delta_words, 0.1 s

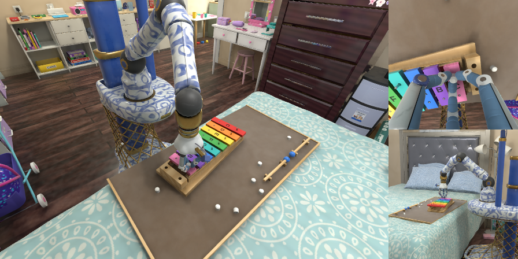R -12 509 421, 0 100 0, -100 0 -7, 8, tips 0 -12 144, 10 7 144, -11 5 144. Base. Camera 597, 1 64 77, 100 -1 0

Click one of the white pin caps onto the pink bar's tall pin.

R down 7 open 6t500521487i474484479m527486479 B500500500
